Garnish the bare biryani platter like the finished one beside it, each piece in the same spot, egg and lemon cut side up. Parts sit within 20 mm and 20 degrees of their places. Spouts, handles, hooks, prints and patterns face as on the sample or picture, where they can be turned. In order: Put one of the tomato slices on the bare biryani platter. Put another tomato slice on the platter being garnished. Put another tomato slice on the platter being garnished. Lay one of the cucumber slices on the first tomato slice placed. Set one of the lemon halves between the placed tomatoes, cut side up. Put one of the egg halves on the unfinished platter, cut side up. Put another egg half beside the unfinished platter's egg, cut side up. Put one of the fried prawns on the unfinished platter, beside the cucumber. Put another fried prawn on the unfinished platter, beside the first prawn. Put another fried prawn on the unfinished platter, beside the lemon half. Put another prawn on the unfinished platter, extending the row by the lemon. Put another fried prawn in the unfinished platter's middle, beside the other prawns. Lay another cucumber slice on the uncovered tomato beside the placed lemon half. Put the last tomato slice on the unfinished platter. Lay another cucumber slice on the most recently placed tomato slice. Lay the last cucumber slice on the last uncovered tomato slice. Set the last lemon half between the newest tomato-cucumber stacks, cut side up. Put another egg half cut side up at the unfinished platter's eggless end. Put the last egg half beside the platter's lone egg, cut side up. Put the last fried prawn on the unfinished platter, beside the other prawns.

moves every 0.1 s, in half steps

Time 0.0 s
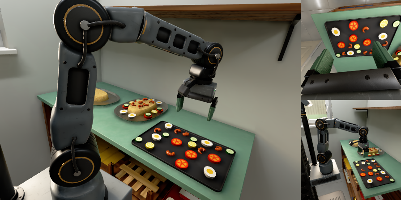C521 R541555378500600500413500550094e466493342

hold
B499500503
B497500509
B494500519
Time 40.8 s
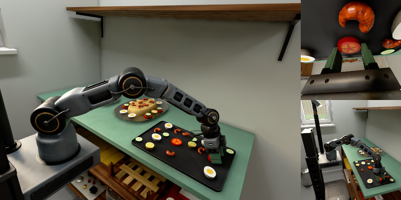C521 R583614395537591479550500587046e487536396

R500500500500500500497
R500500500500500500496
R500500500500500500509
hold
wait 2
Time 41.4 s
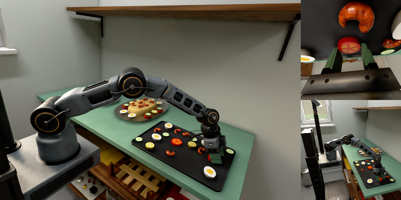C521 R583614395537591479550500587046e487536396

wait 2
R498482501
R497460503
R487434516500494500500
R473422533500490500500
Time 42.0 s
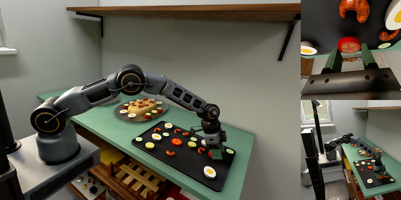C521 R582607396537591480548500587046e485532396

R451426558500486500500
R433444577500484500500
R421468591501482502500
R419486594501480502500
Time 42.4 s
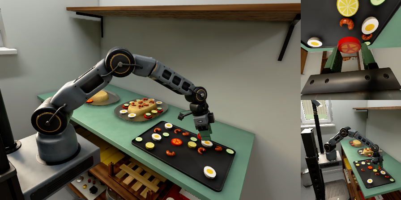C521 R569595410540590484538500592046e473518401

R418496597501478502500
R414500598500476500500
R416500597500474500500
R418502597500474500500
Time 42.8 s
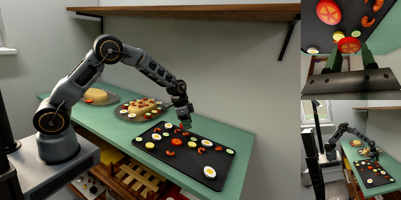C521 R552594430542590491522500597046e462509406

R416500597501474502500
R416500597501472502500
R416500597501470502500
R416502597500470500500
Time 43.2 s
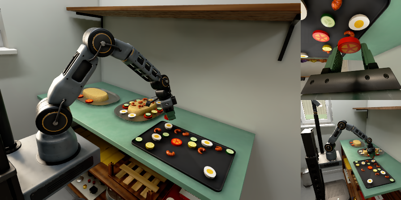C521 R534594450542591499503500600046e453505411

R416502597500470500500
R416500597500470500500
R416500599501470502500
R416500599501468502500
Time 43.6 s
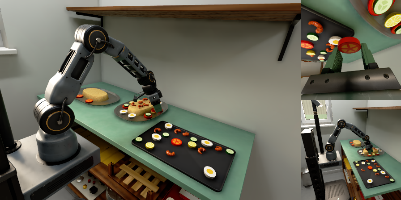C521 R519594467542590506484500599046e445503416

R416500597501468502500
R416500597500468500500
R414500598500468500500
R416502597501470502500
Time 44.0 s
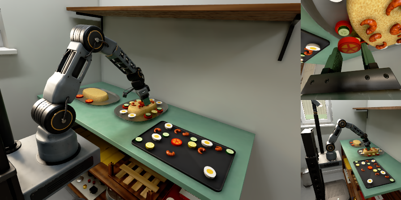C521 R499594490539591516460501591046e440504422

R418500597501470502500
R416500597500470500500
R414500598502470499500
R414500598503470501500
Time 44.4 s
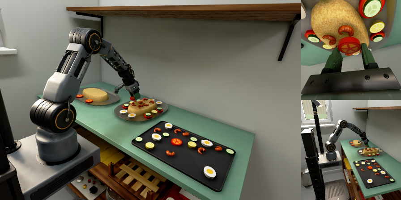C521 R481594510535591524441501581046e435507430

R415500596501472502500
R415502596500472500500
R415502596500474500500
R417500595501476502500
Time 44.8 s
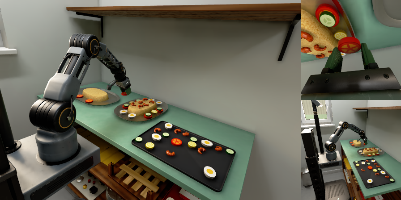C521 R463594530529591531426501568046e430514440

R416500597501476502500
R415502596502476499500
R415506596502478499500
R418510592502482499500
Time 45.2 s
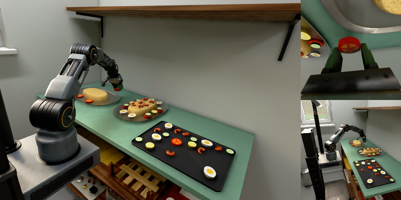C521 R445595550523591535416501555046e425525451

R424518587501484502500
R433526577501486502500
R453532553500490500500
R474532531502494499500
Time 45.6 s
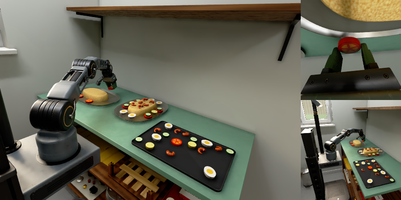C521 R431600565519591537411500546046e420545462

R490520513
hold
hold
hold
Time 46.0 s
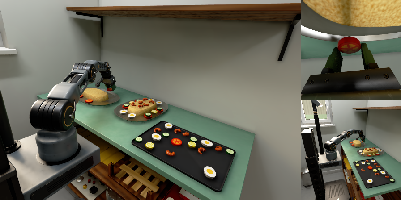C521 R430602567519591538411500545046e419548463

hold
hold
R503516497
R504534494
R502544495
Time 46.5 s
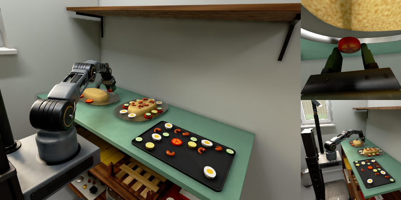C521 R430604566519591538411500545046e419548463

R501542497
R500534500
R500526500
R500514500
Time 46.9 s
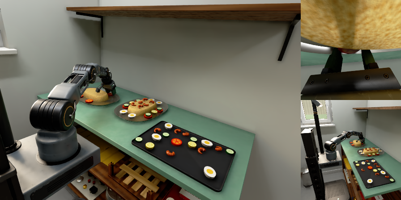C521 R430612566519590538411500545046e419550464

R500508500500500500515
R500502500
hold
hold
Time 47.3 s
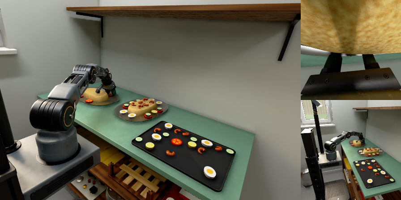C521 R430614566519591538411500545053e419551464

hold
hold
hold
hold
R502480499
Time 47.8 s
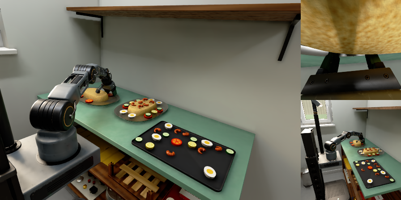C521 R430614566519591538411500545061e419551464

R505458496
R518434481498504501500
R536426463496510502483
R561434439494516502500
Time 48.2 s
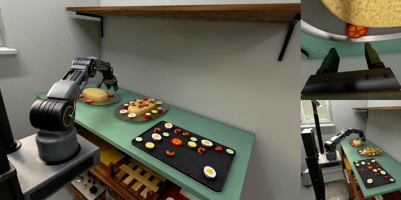C521 R434602562520591536412500548061e421541461

R579456420494518502500
R590478411495520504500
R591490408493522505500
R592498406492524506500
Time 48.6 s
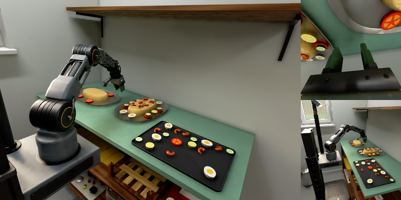C521 R454596542522593529421500561044e428524450

R594500405493526505500
R592502406493528505500
R590502407492530506500
R590502407492530508500
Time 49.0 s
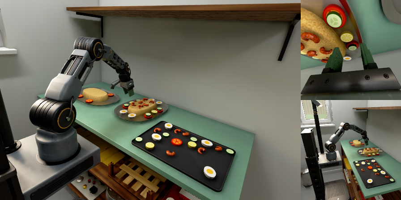C521 R473596523523595520435500576044e435516441

R592502406494530507500
R590500407494530507500
R590502407492532508500
R590502407493532509500
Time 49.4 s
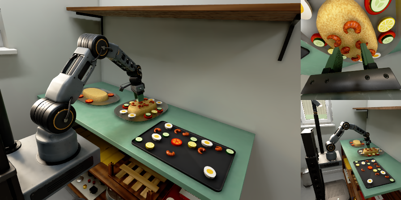C521 R489597506521597513451500587044e442512433

R591502408495532509500
R590500407495532509500
R589502407495532509500
R589502407497532508500
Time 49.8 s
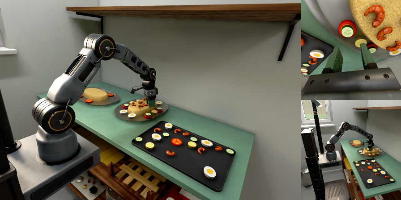C521 R510597484516599504475500597044e450511426

R589502409498532510500
R591500408499530509500
R589502409499528509500
R589502407499528507500
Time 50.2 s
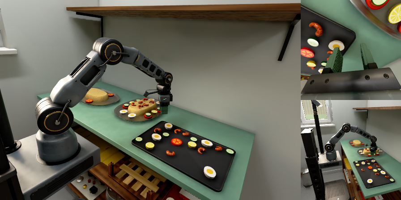C521 R529597465510600501496499600044e460514420

R589502409499528507500
R589502409499526507500
R589506409499524507500
R589512409501522506500
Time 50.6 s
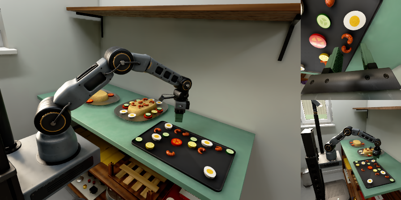C521 R546598449505600499513500599044e471521414

R588518412501522506500
R579530420502518506500
R568542431502514504500
R544546455501510502500
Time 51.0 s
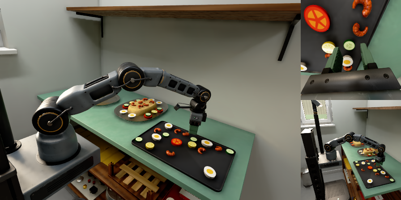C521 R564605431500600500527500596044e483534408

R523542477500506500500
R508524492
R502508499500502500500
hold
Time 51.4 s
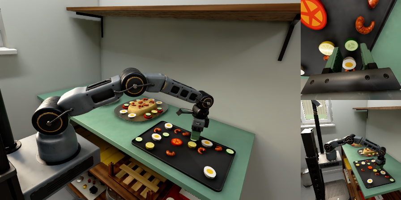C521 R565609429500600500529500596044e486539407

hold
hold
hold
R499518503
R499532503500500500497
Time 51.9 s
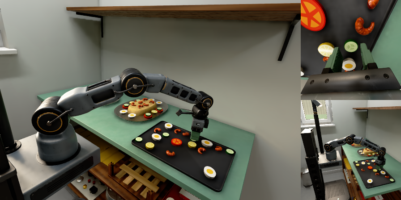C521 R565610429500600500529500596044e486539407

R499536503
R500524500
R500512500
R500504500499500498497
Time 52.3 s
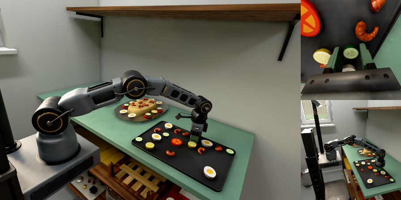C521 R565616429500600500529500596038e487542407

hold
R500498500500500500497
hold
R500500500500500500497
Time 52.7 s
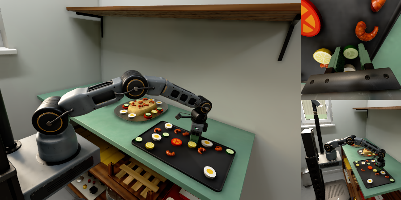C521 R565616429500600500529500596035e487541407

hold
hold
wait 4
R500482500
R496460502500498500500
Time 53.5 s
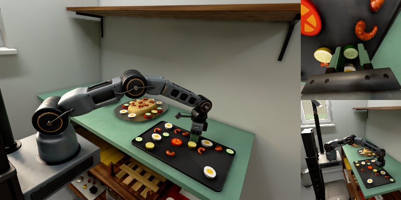C521 R565613429500600500529500596034e487541407

R482432510500494500500
R462422523500488500500
R434426539500484500500
R409446552500482500500
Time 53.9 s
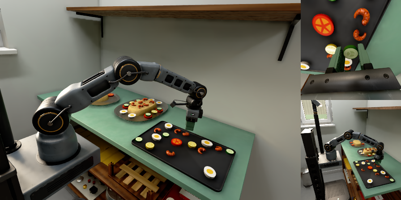C521 R558600434501600500522500598034e480528408

R395468560499478503500
R390486563499476503500
R391496565500474500500
R389500565500474500500
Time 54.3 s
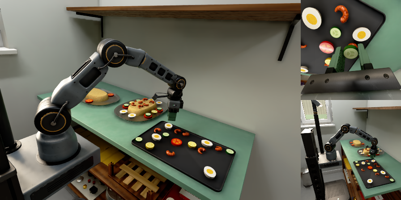C521 R533596448501600500503500600034e465514412

R389500565501472502500
R389500565501470502500
R390500563501468502500
R388500564500468500500
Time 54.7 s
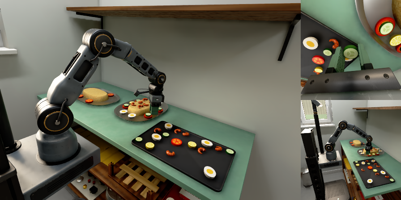C521 R509596461500600500481500598034e453506415

R391500565500468500500
R389500565501466502500
R389500565501466502500
R389500565501466502500
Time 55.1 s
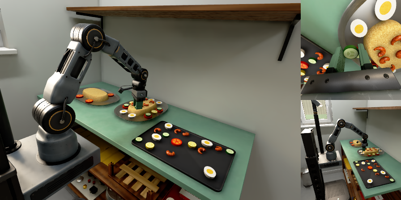C521 R486596474501600500458500591034e442503417

R391500565500466500500
R391500565500466500500
R390500567501466502500
R390500567501466502500
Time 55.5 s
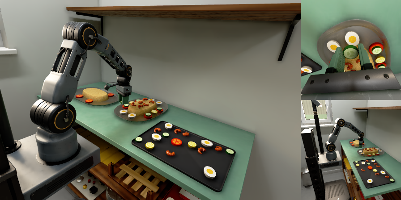C521 R463596488500600500437500578034e434502421

R391500565501468502500
R389500565500470500500
R390502567500470500500
R390502567501470502500
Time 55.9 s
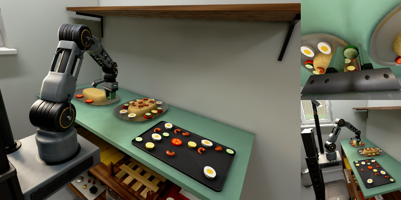C521 R440596501501600500422501562034e426504428

R389502565501472502500
R389502565501474502500
R390506567500476500500
R391510566500478500500
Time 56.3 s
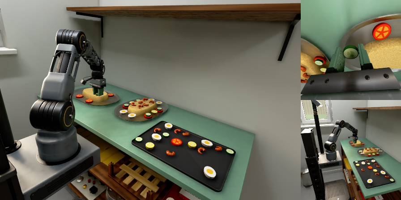C521 R420597512501600500413500549034e418509437

R399518559501482502500
R411526551501484502500
R440532537501488502500
R465532524
